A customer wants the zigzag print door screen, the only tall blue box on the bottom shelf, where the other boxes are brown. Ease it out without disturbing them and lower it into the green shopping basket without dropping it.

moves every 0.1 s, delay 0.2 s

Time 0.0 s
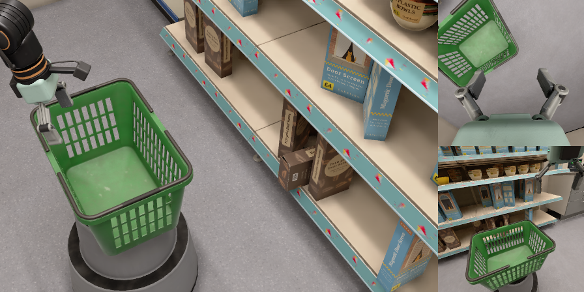C547 R418695447521598497499497400096e336665467

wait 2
R500501500500498500500
R500502501500495500500
R499504501500492499500
R499506502500489498500
R498507502499486498500
R499508503499483498500
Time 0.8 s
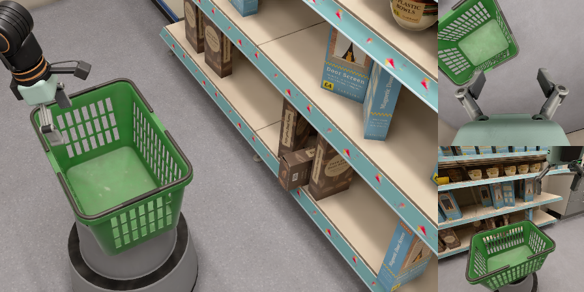C547 R418697448522597499510497401096e335665467

R499509504499480497500
R498511504498477496500
R497511505498475495500
R497512506498473494500
R496513506497471493500
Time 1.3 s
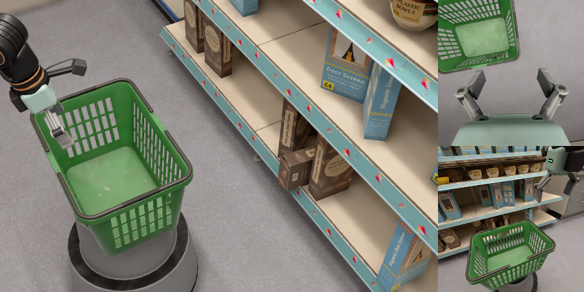C547 R417701450527596506546492411096e331666468

R496513507496469492500
R496513507495468490500
R496513507495467489500
R495513508494467488500
R495512508492467486500
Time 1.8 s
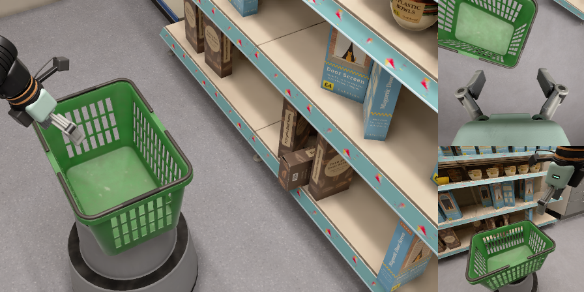C547 R415708453535592516583478449096e323667469

R494512508491466484500
R494511507490467484500
R494510507489468483500
R494509507488469482500
R493508506486471481500
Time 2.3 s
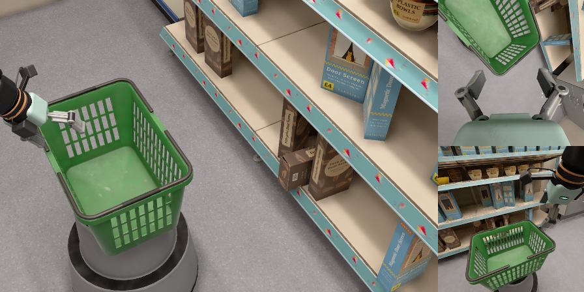C547 R412714457546585526586450508096e315668472

R493507505485472480500
R492507505484474480500
R493507503483476481500
R493506502482478482500
R493505501481480482500
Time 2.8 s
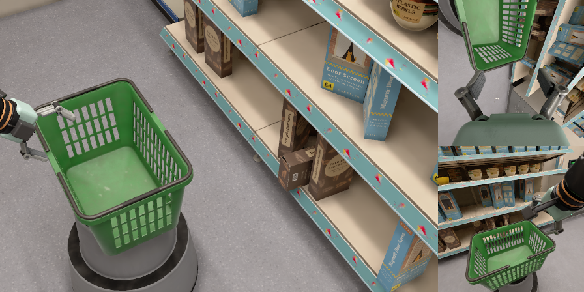C547 R409718460560574531550436558096e306667477

R492504500481482483500
R492504500481484484500
R492504499481486485500
R491504499480487486500
R492504498481489488500
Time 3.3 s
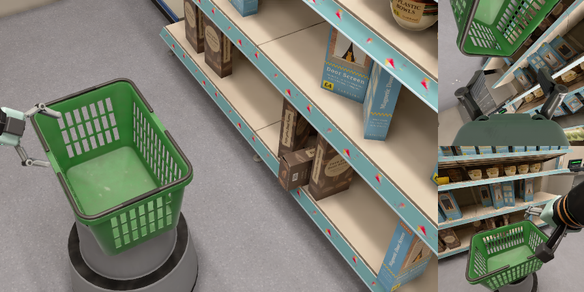C547 R405720460571565528509452587096e299666482

R493503497483490490500
R493503497484491491500
R493503497485493492500
R493502498486495493500
R494502498488496495500
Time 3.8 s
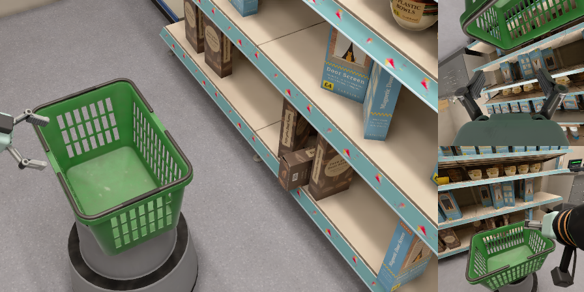C547 R401722459578559523486481597096e295665486

R495502498490496496500
R497501498493497497500
R498501499495498497500
R498501499497499498500
hold
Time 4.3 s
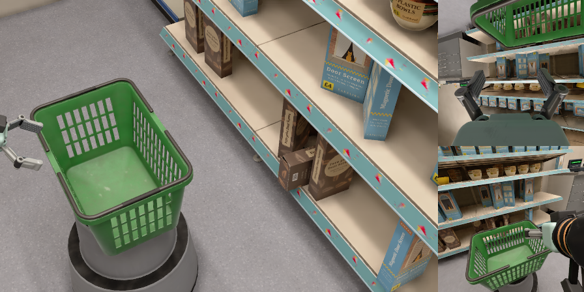C547 R399723458581556518479498598096e292664488

R500500500499500500500
hold
hold
hold
B501498500
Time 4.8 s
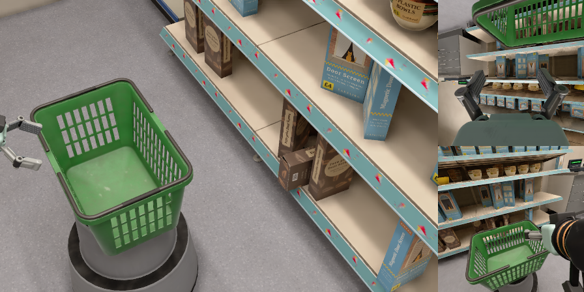C547 R398723458581556518479500598096e292664488

B504495501
B509490503
B513485505
B517479506
B521475507
B525470509
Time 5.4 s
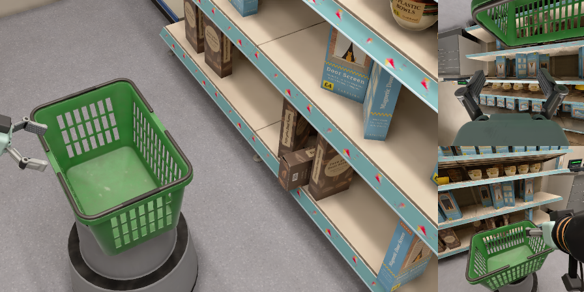C547 R404723456581556518478500598096e299664485

R501500500 B529466510
B532462511
B536458512
B538455513
B542451514
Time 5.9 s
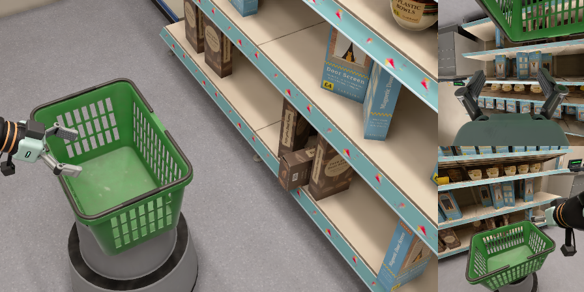C547 R425723452580556521475500597096e320664477

B543450514
B545448515
B548444516
B550442517
B549442517
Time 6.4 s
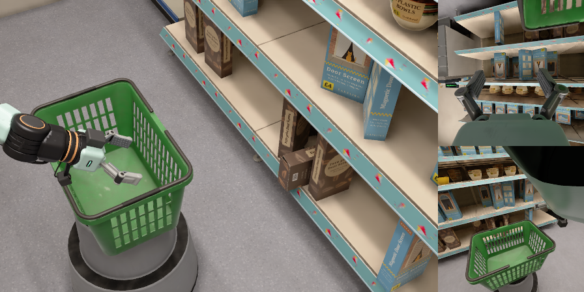C547 R457723447579556525470500595096e353664466

B549442517
B550441517
B551441517
B551441517
B549443517
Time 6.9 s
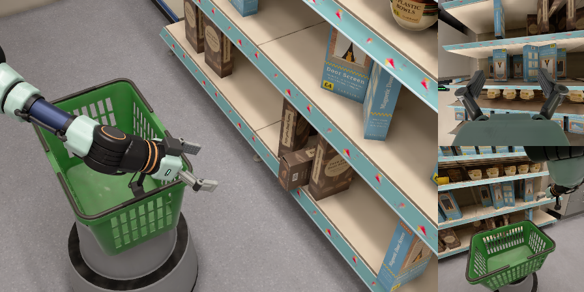C547 R497723442577556530464500593096e391664455

B548444516
B546446515
B545447515
B543450515
B540453514
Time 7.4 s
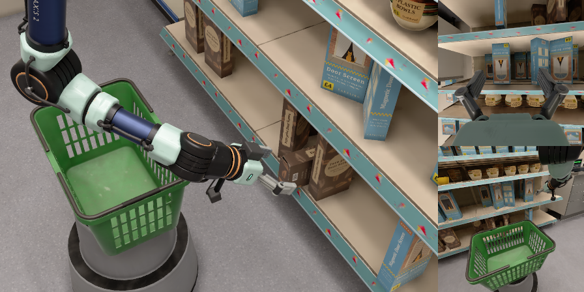C547 R534723441576556534459500591096e427664447

B536457512
B533461511
B530465510
B527469509
B523473508
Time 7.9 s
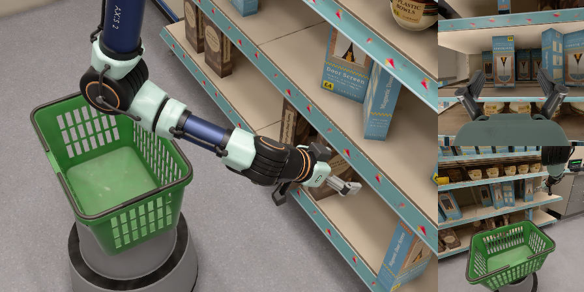C547 R564723441574556538454500589096e456664443

B519477507
B515482506
B511487504
B507492502
hold
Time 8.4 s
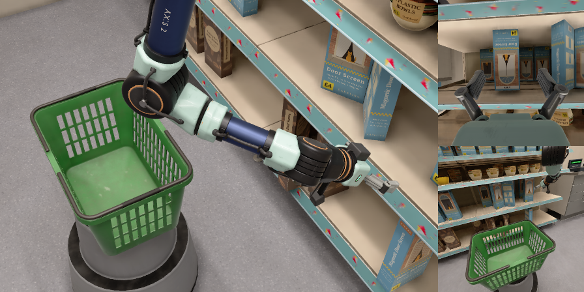C547 R580723442573556540452500588096e470664441

hold
hold
hold
hold
hold
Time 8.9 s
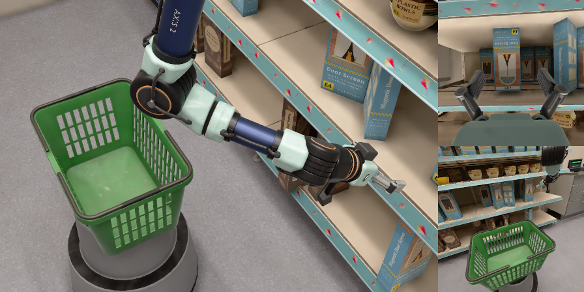C547 R581723442573556540452500588096e471664441

hold
R500502500
R500506500e500506500
R500511500e500512500
R500516500e499518500
R500519500e500520500
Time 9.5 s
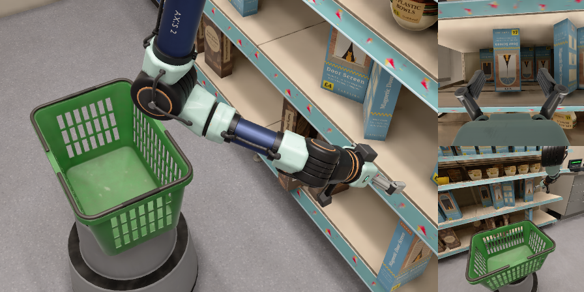C547 R582725442573556540452500588096e471666441

R500523500e500522500
R500526500e501523500
R500529500e502524499
R500525500e501522500
R500522500e500521500
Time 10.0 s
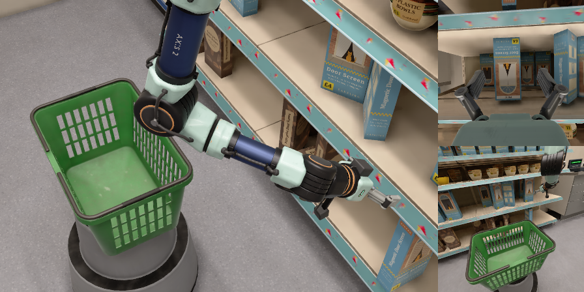C547 R582738442573556540452500588096e471677441

R500521500e500521500
R500520500e499521500
R500521500e500522500
R499523500e500522500
R500522500e500522500
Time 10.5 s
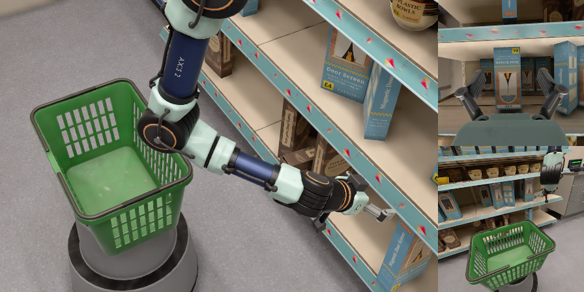C547 R582749442573556540452500588096e471688441

R500520500e500522500
R500522500e500522500
R500522500e500521500
R500521500e500521500
R500520500e499522500
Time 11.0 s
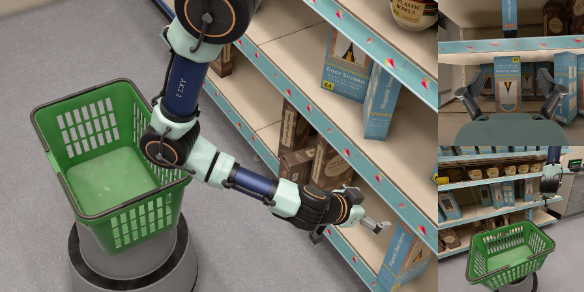C547 R581760442573556540452500588096e472700441

R500521500e499522500
R500523500e500523500
R500523500e500522500
R500523500e500522500
R500521500e500522500
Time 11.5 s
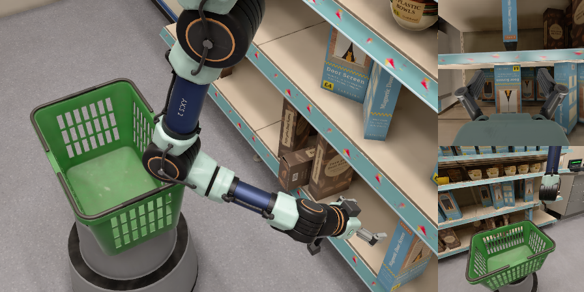C547 R582772442573556540452500588096e471711441

R500521500e500522500
R500523500e500522500
R500523500e500522500
R500521500e500522500
R500521500e500522500
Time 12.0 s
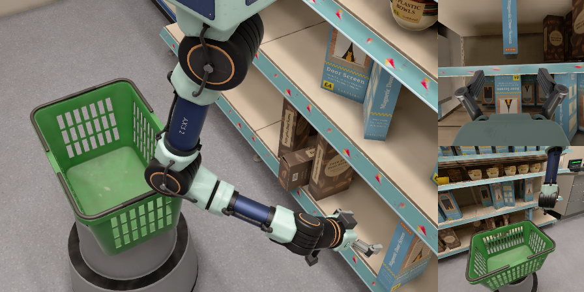C547 R582783442573556540452500588096e472722441

R499521500e500521500
R500520500e500521500
R500517500e499521501
R500514500e498520501
R500509500e499513501
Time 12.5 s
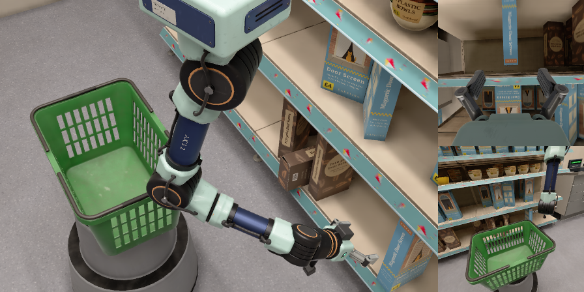C547 R582793442573556540452500588096e471733441

hold
hold
R500501500
hold
hold
R513514506
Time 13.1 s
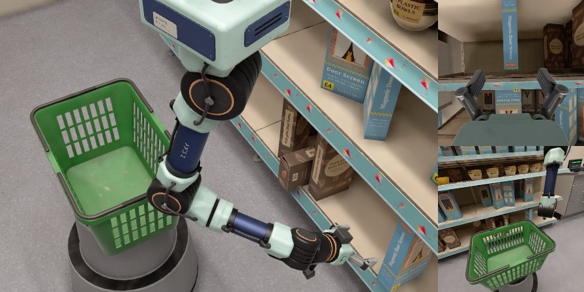C547 R581796442573556540452500588096e471737441

R526528513500499500500
R536533517
R537531518
R534528519500499501500
R531523517
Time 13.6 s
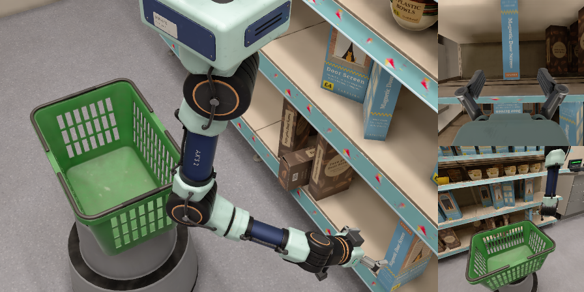C547 R594808448573555541451500587096e485740434

R521513511
R508505504
hold
hold
R516506508
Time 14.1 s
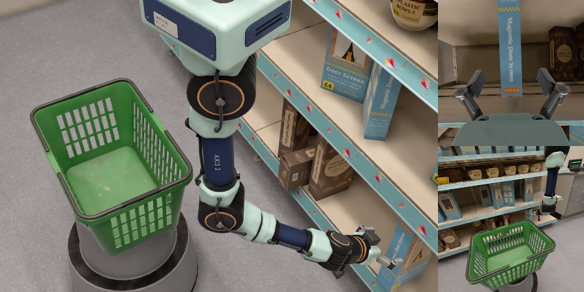C547 R602814453572556541450500587096e496741432

R530512517500499500500
R538512521
R534510519499500500486
R528509516
R522507513
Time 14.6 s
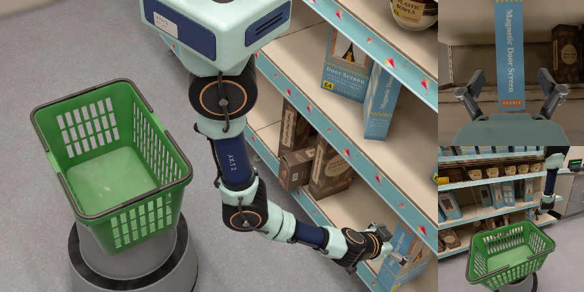C547 R616819460572555542450500587095e513739433

R514504508
hold
hold
R499501499500500500460
R501500499500500500460
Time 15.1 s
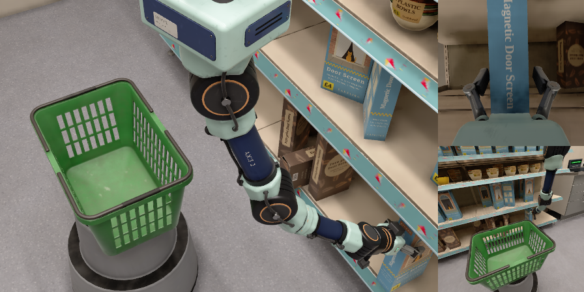C547 R622820464572556541450500587082e523737435

R501500500500500500460
R500500500500500500460
R499500500500500500460
R500500500500500500490
R500500500500500500490
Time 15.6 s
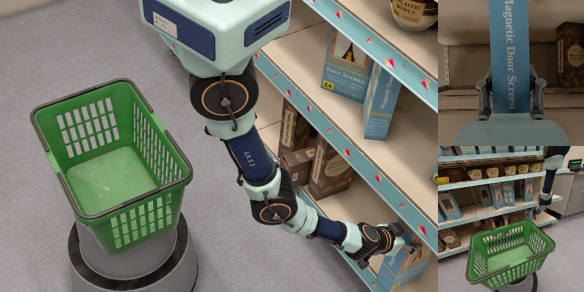C547 R622820464572556541450501587054e523737435

R500500500500500500490
R500499500
R499494499
R497490499
R497491499
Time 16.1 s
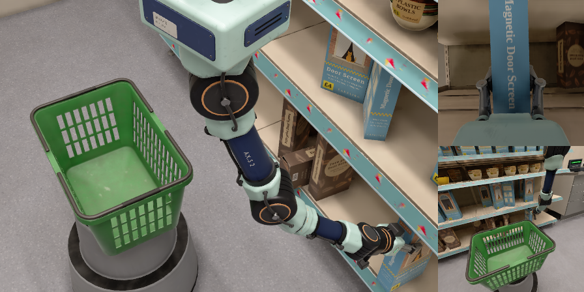C547 R622820464572556541450500587053e522737435

hold
R501497500
hold
R500498500
hold
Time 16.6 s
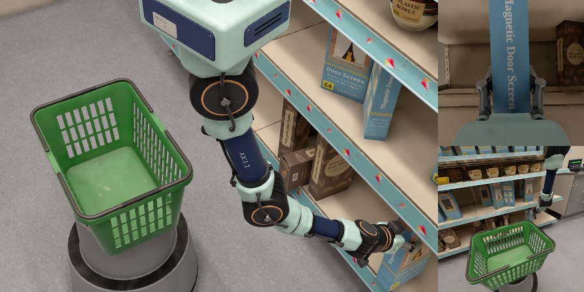C547 R621818463572556541450501587053e519738434

hold
hold
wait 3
R501498500
hold
hold
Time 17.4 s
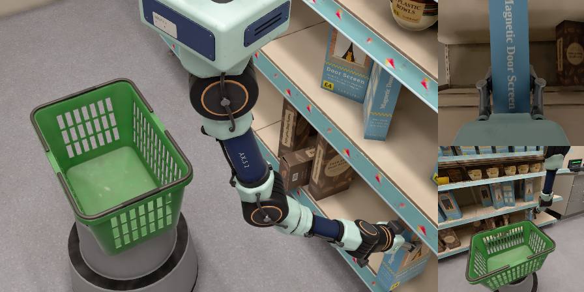C547 R621818463572556541450501587053e519738434

R500499500501500499500
R496499498
R488499493
R477498488
R468497482
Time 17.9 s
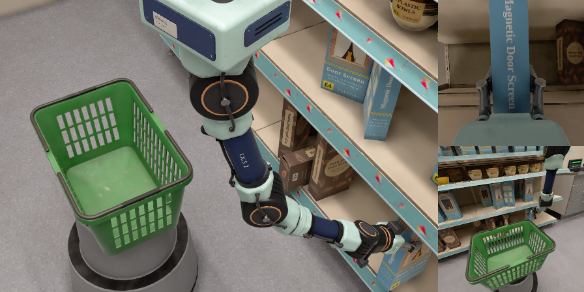C547 R619817462572556541450500587053e516739434

R461497478
R455496474
R452496472
R449496471
R449496473500499499500
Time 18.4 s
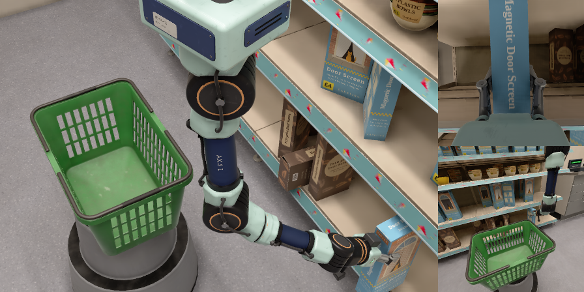C547 R599816450572556541450500587053e494741433

R451494477
R455488488500496499500
R460481505500492500500
R467474522500488500500
R472469535501486499500
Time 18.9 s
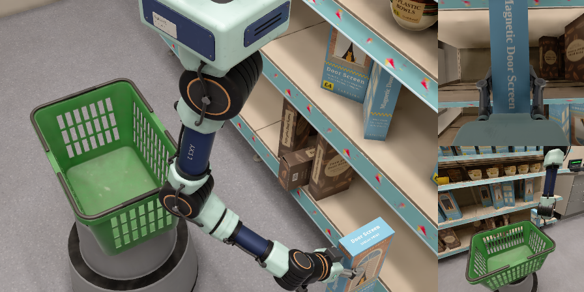C547 R574811442569557545445500583053e475738442

R475467541501484499500
R476466543501483499500
R478465543501483499500
R479464543501484500500
R479464544501484500500
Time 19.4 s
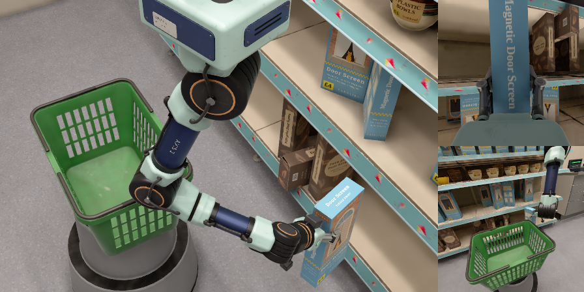C547 R560794461554558561425501566053e459732440

R479464545501484499500
R479465545502485499500
R478464546502487499500
R476465545502488500500
R475465544502489500500
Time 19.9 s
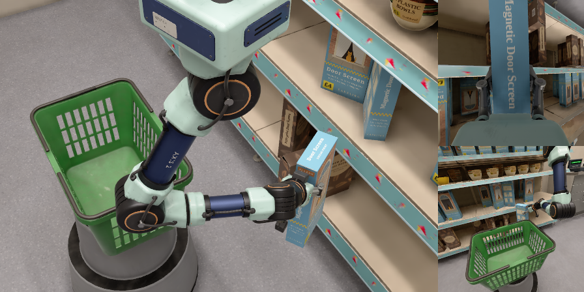C547 R549777483537559572411501546053e455730420

R475466544502489499500
R474465545502490499500
R472465544502490500500
R471465543502491500500
R470465543502492500500
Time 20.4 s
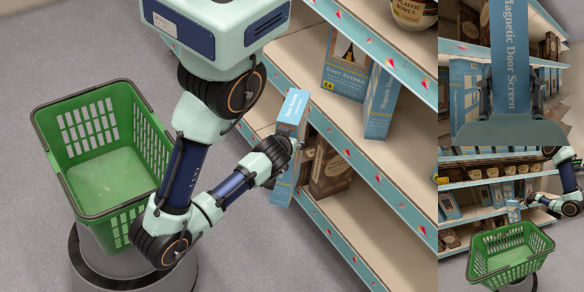C547 R536760504525559577405501530053e470732403

R469466541503493500500
R467465540503493500500
R467466538502493500500
R465465538501494500500
R465465536501494501500
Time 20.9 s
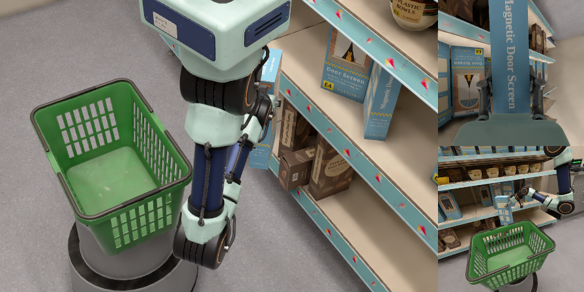C547 R520742524517558580402501520053e490738410

R463464534502495501500
R462464531502495500500
R460463528501495500500
R459461525501496500500
R459462520502496501500
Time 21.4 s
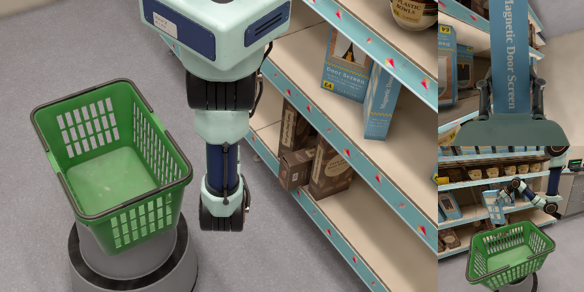C547 R502725540511558580401501512053e497741436

R457461515502496501500
R456462511501496500500
R455461507501496500500
R453463502
R451466495502497500500
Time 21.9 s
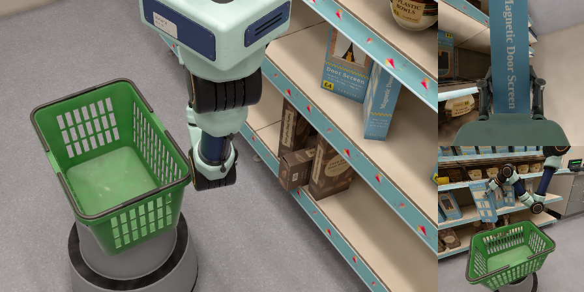C547 R480705547506558581400501507053e488736460

R449472488503496500500
R449478482504496500500
R450483475504496500500
R450489470504496500500
R453494466504496501500
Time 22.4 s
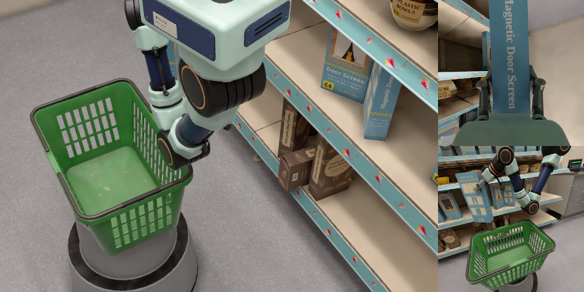C547 R455692539502555584400501502053e471730466

R456498462504495501500
R458500459503495500500
R461500457503495500500
R464503456503495500500
R467509455502495500500
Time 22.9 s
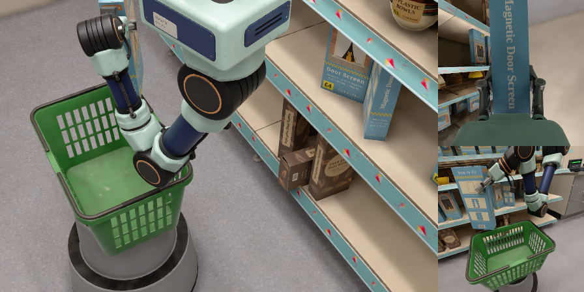C547 R433690519496550587400500495053e462731453

R472520460501496500500
R479533471500496500500
R488545484499497499500
R496555493498499499500
R499559498497499499500
